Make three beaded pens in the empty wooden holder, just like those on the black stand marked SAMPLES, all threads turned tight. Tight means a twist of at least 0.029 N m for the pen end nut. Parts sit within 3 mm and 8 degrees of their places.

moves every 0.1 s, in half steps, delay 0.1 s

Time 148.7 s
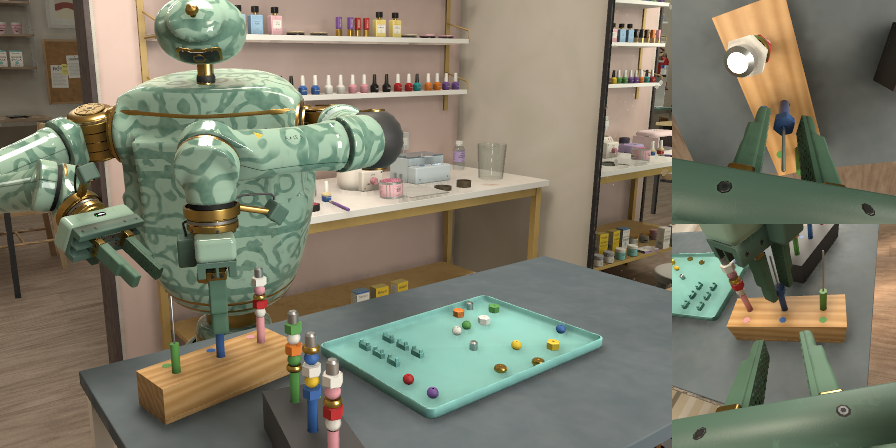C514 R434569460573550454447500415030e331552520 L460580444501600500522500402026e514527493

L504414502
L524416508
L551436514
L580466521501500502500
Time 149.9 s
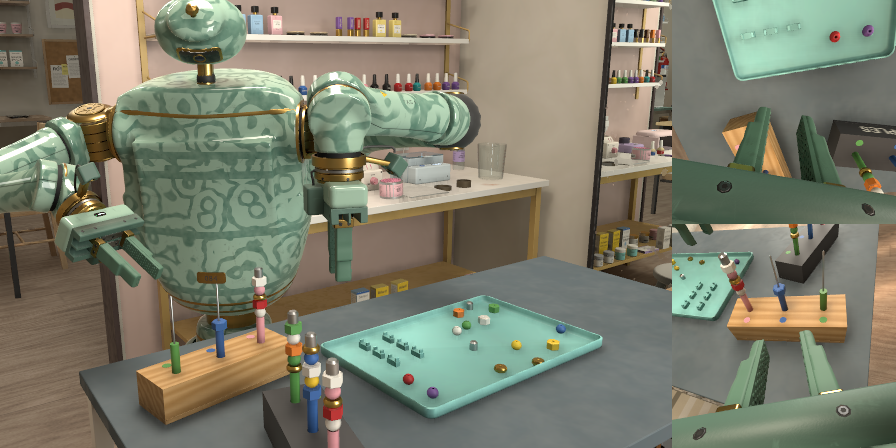C514 R434569460573550454447500415030e331552520 L502568454500600500522500402026e548523511

L601544528
L601542528
L601542528
L601544528
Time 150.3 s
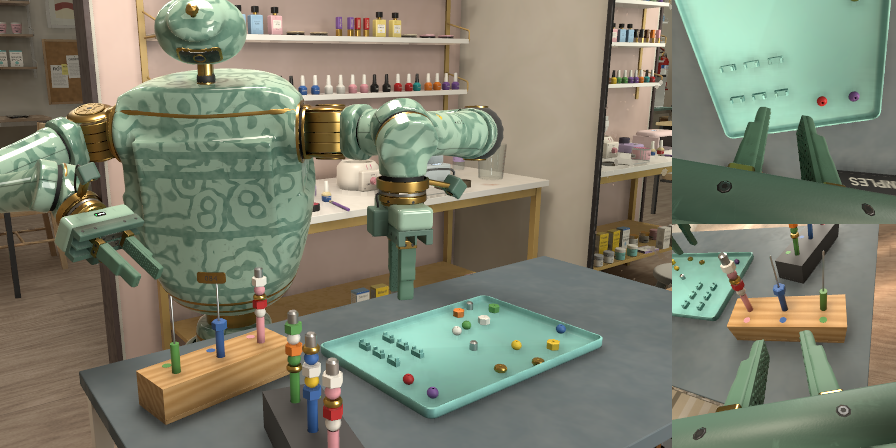C514 R434569460573550454447500415030e331552520 L523576459500600500522500402026e559529523

L601544528
L598542527
L600542526
L597540526
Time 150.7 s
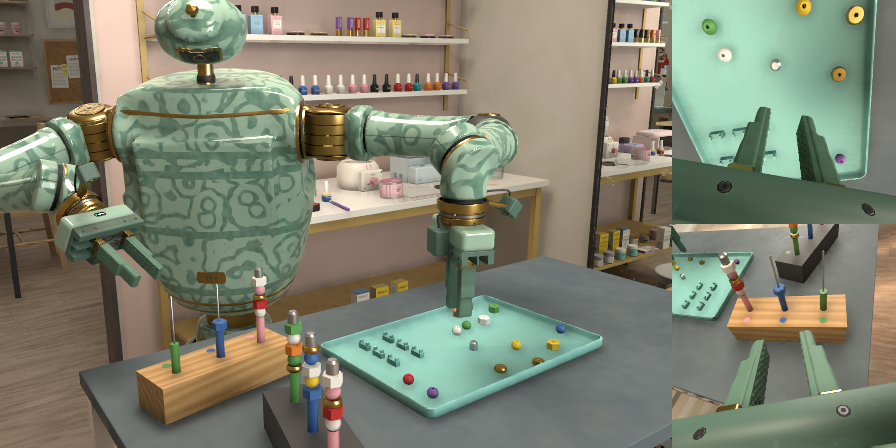C514 R434569460573550454447500415030e331552520 L544585465500600500522500402026e566533534

L592538525
L570530520
L546520515
L521510505
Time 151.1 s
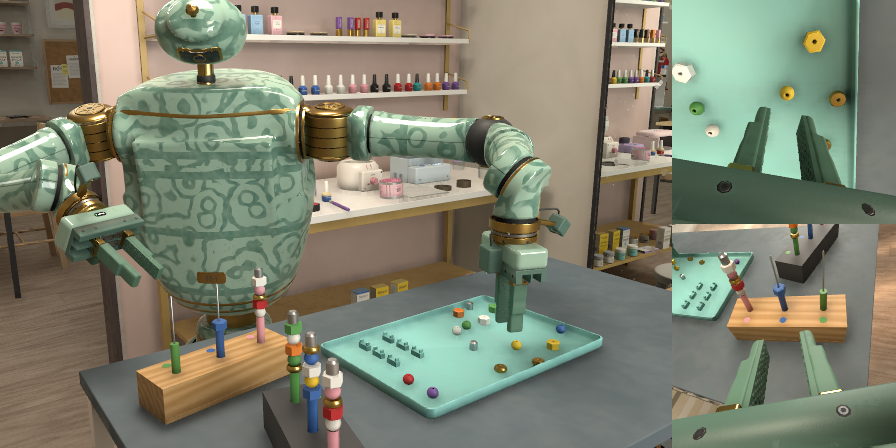C514 R434569460573550454447500415030e331552520 L562593469499600500522500402026e570534542

hold
L501502502
hold
hold
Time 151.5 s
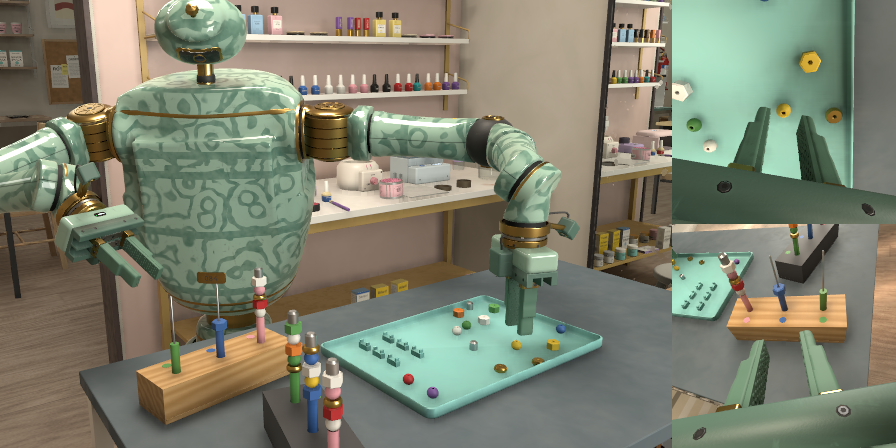C514 R434569460573550454447500415030e331552520 L565594470500600500522500402026e570534543

L498510501
L497520499
L497528499
L498530501
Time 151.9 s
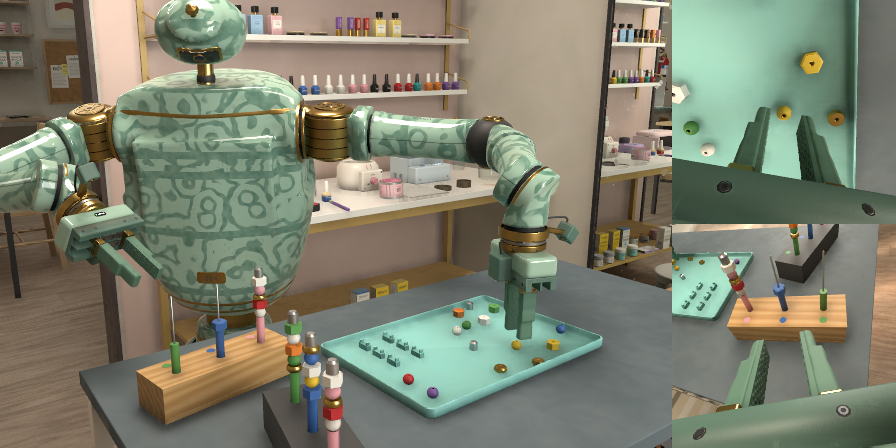C514 R434569460573550454447500415030e331552520 L565596470500600500522500402026e570535542

L499526503
L500520500
L500514500
hold
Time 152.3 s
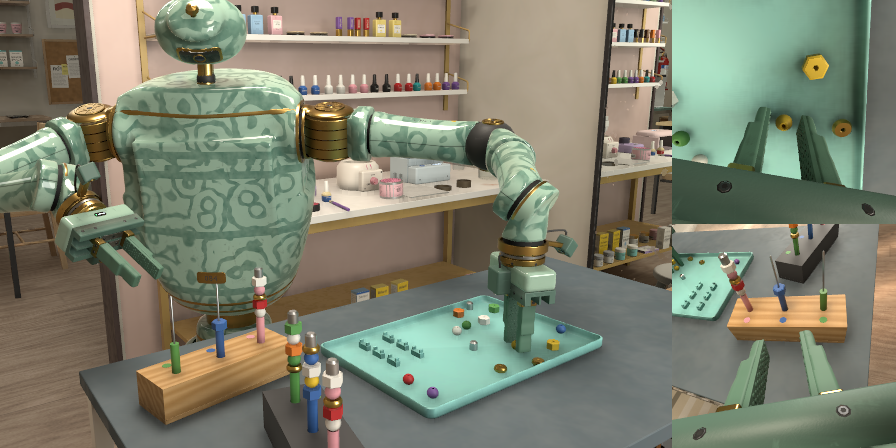C514 R434569460573550454447500415030e331552520 L565601470500600500522500402026e570536542

hold
L498500501499500498474
hold
hold
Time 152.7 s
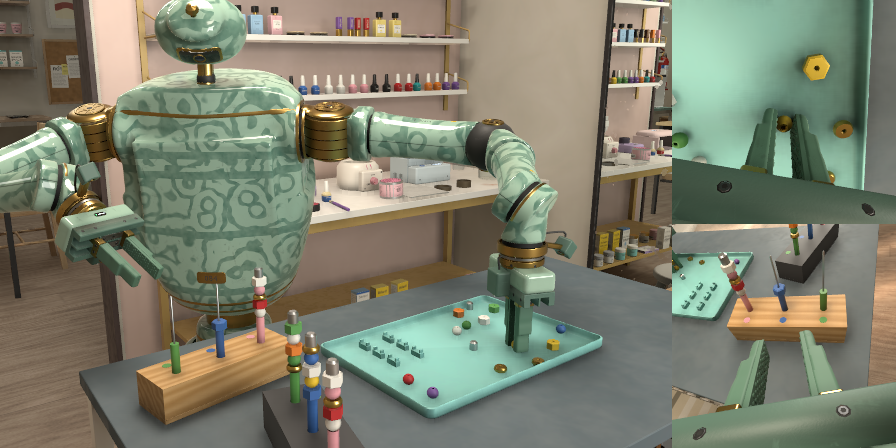C514 R434569460573550454447500415030e331552520 L565601470501600500522500402014e570536542

hold
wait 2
L500486500
L496468501
L475452495
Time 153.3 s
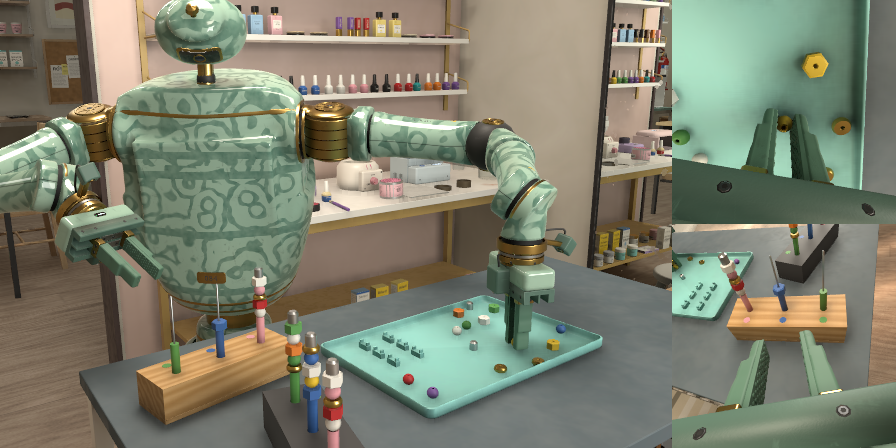C514 R434569460573550454447500415030e331552520 L565599470501600500522500402014e570536542

L448448487e495482486
L420452479
L403458474
L394464473
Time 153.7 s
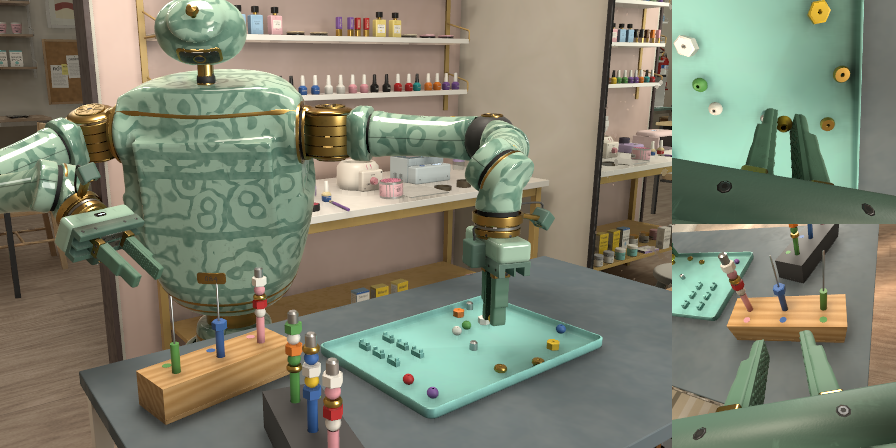C514 R434569460573550454447500415030e331552520 L552589467501600500522499402014e569533539

L394464473
L395464474
L395464474
L394464473e457472440
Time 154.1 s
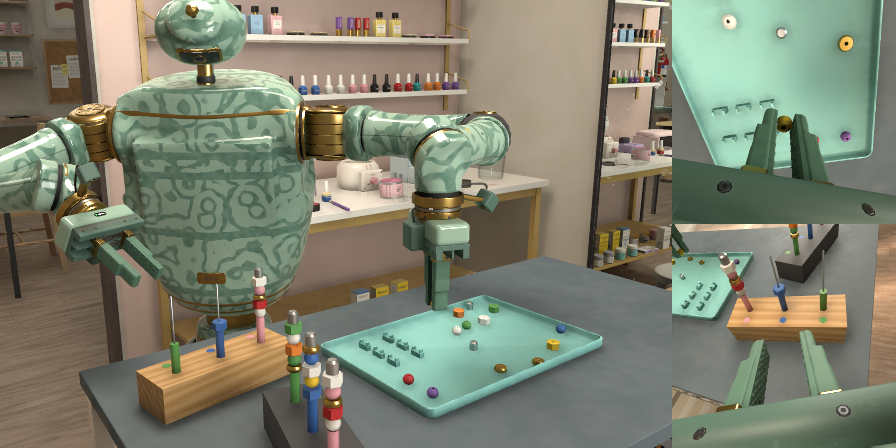C514 R434569460573550454447500415030e331552520 L530581461501600500522500402014e563531528

L393464474e451470439
L394464473e445468441
L394464473
L395464474
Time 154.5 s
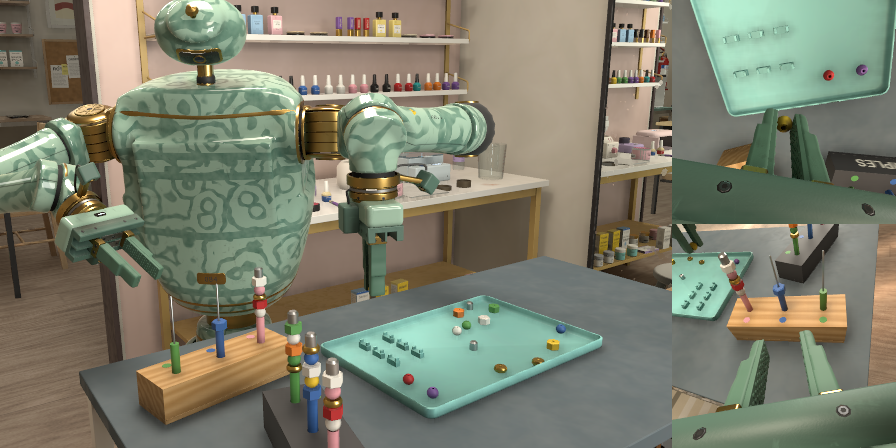C514 R434569460573550454447500415030e331552520 L508573456501600500522500402014e553526516

L395464474
L394464473
L393462474
L395464474
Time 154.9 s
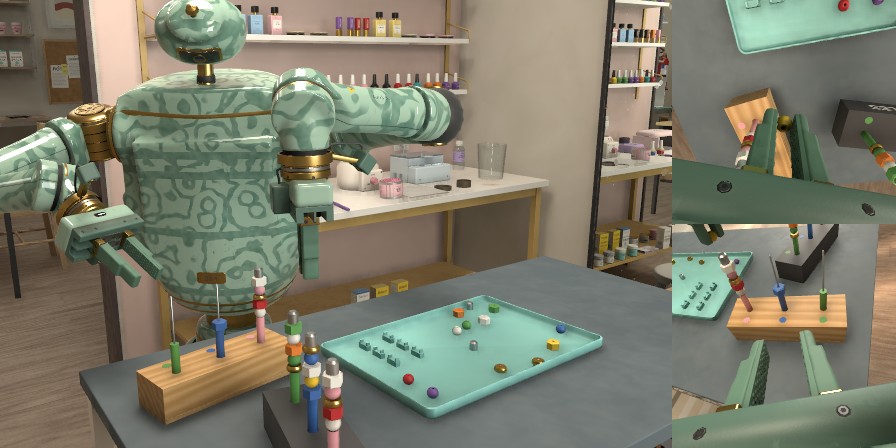C514 R434569460573550454447500415030e331552520 L486565450501600501522500402014e538520504

L395464474
L404468476
L416476480
L445496487
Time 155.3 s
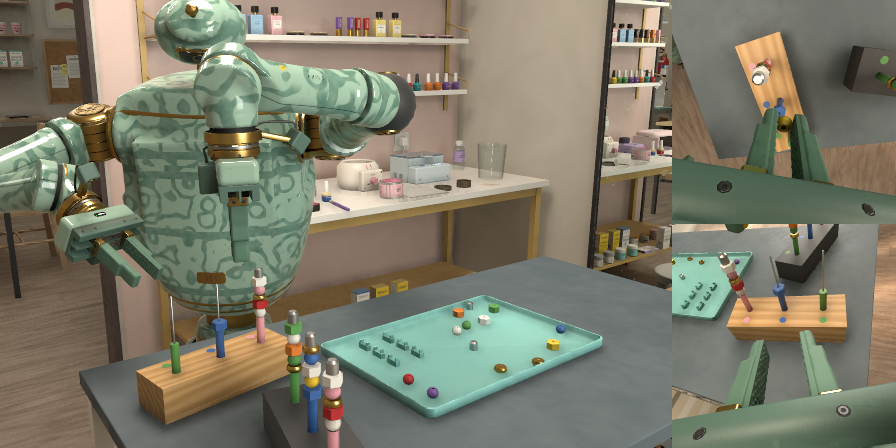C514 R434569460573550454447500415030e331552520 L466557445501600501522500402014e519514496

L473516492
L493518497
hold
hold
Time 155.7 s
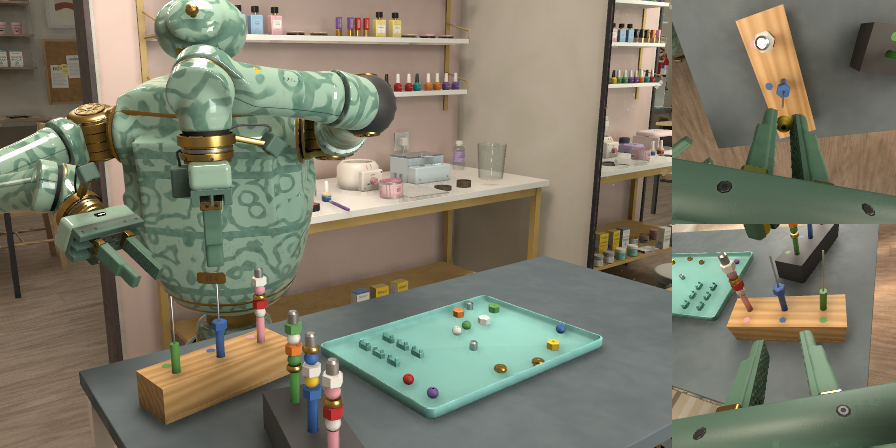C514 R434569460573550454447500415030e331552520 L460559444501600500522500402014e511515495

L502512503
L502526503
L502532503501500502500
L499530503
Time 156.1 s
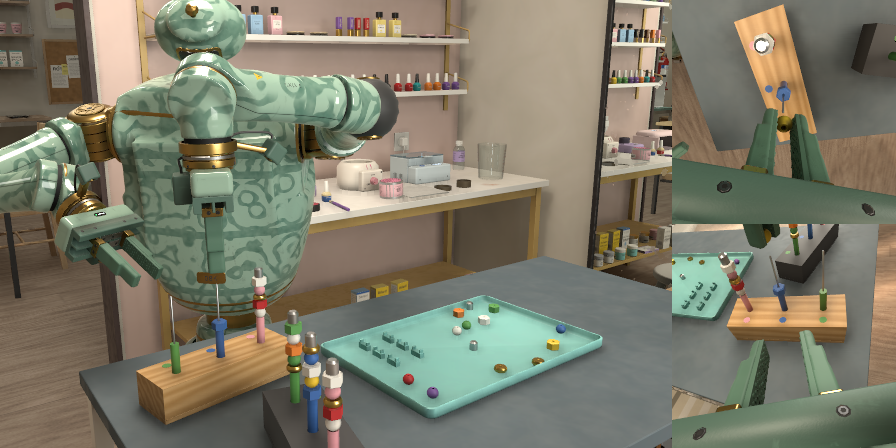C514 R434569460573550454447500415030e331552520 L460562444501600500522500402014e512516494

L499524503
L499518503
hold
L501504502
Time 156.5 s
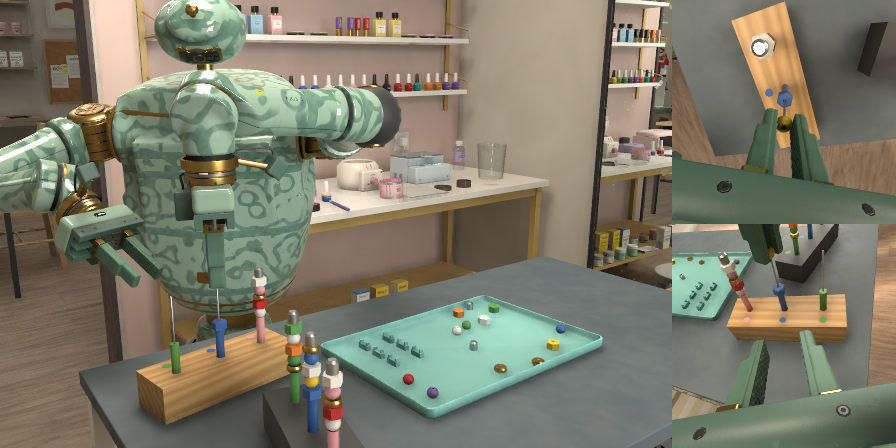C514 R434569460573550454447500415030e331552520 L460566444500600500522500402014e513519494

hold
hold
L501512502
L500524500
L500540500
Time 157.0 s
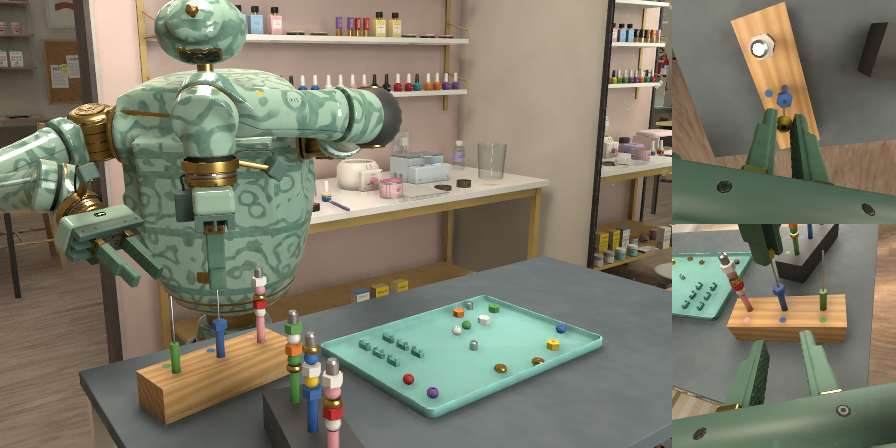C514 R434569460573550454447500415030e331552520 L460567444500600500522500402014e513520494

L500548500
L501544502
L501534502498500501510
L501518502
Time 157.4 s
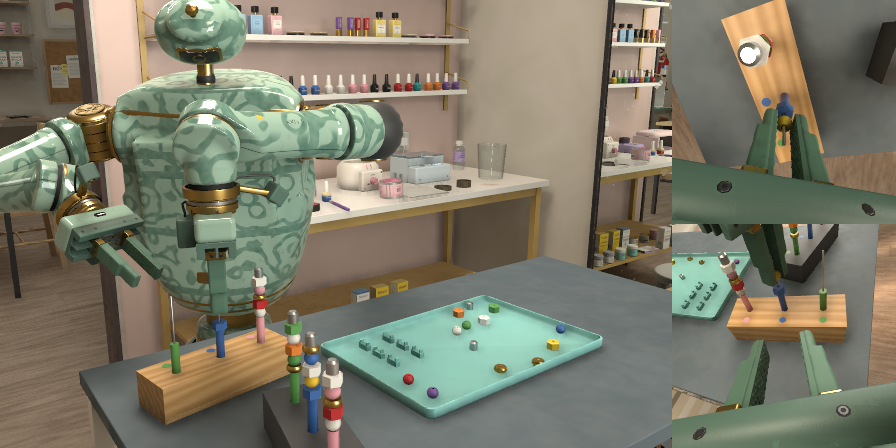C514 R434569460573550454447500415030e331552520 L460575444500600501522501402014e514525494

hold
hold
hold
hold
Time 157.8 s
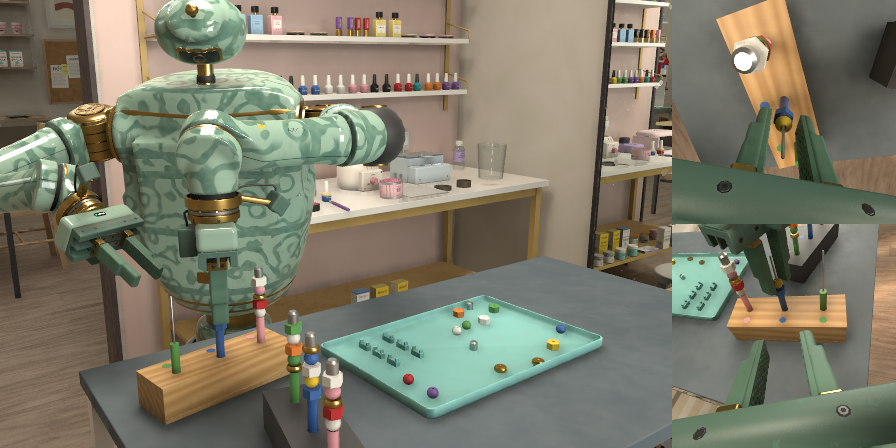C514 R434569460573550454447500415030e331552520 L460577444500600500522500402024e514526494

L500486500
L500466500
L502434503
L511414509500498500500
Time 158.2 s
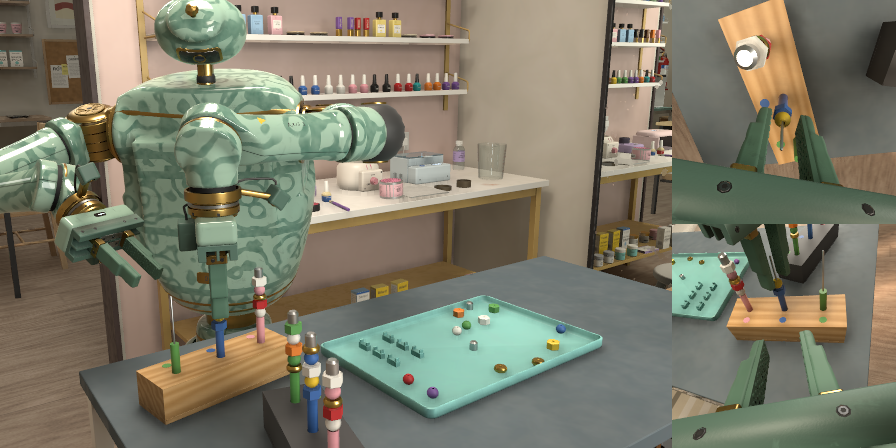C514 R434569460573550454447500415030e331552520 L460574444500600500522500402024e514524494

L536418521500494500500
L564434534500492500500
L586462545502490499500
L596482553502488499504
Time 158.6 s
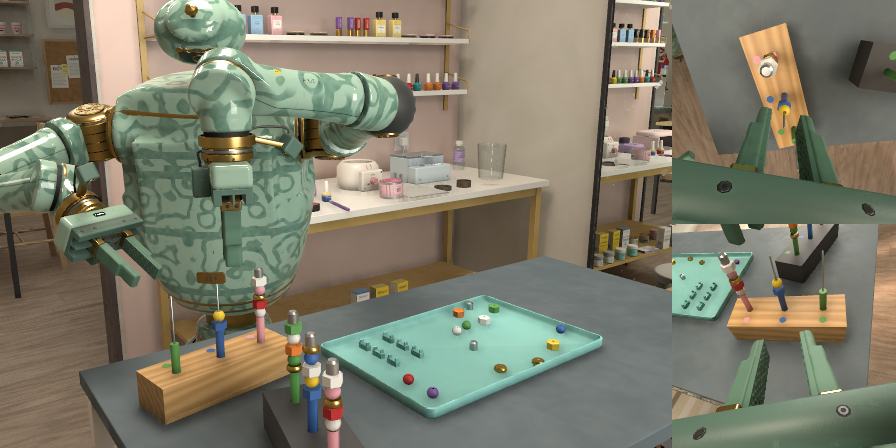C514 R434569460573550454447500415030e331552520 L467558448500600499525499403024e521515497

L599506553502486499500
L598524552502486499500
L595540551502488499500
L594548552502488499500
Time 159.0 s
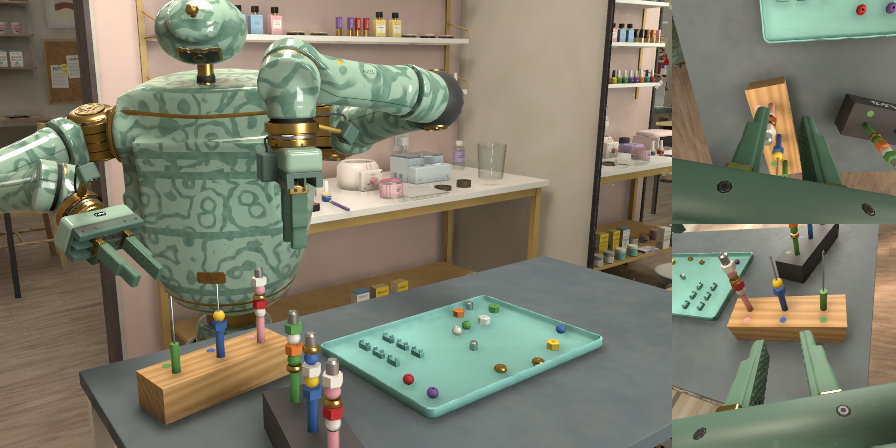C514 R434569460573550454447500415030e331552520 L487557458500600499534499406028e540514507

L593550551503486501500
L594552552503486501500
L593552551502488499500
L590552550502488499500
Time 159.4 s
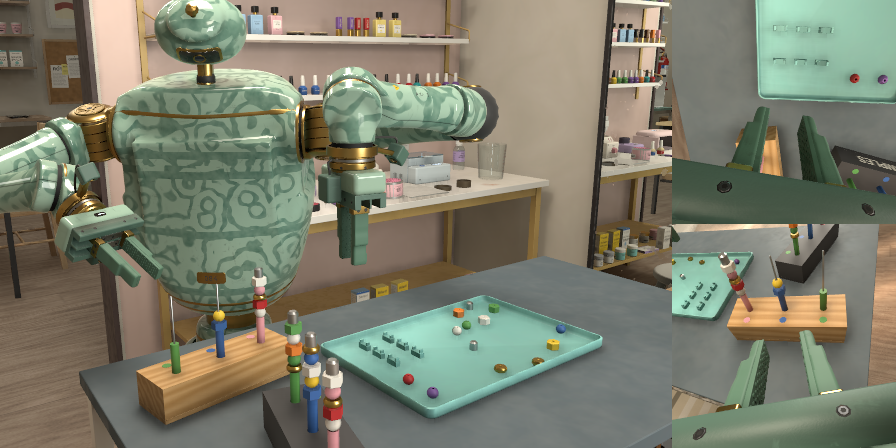C514 R434569460573550454447500415030e331552520 L506567468499600500542500409028e557521521

L590550550502488499500
L593550551500488500500
L591548549500488500500
L590548550502488499500
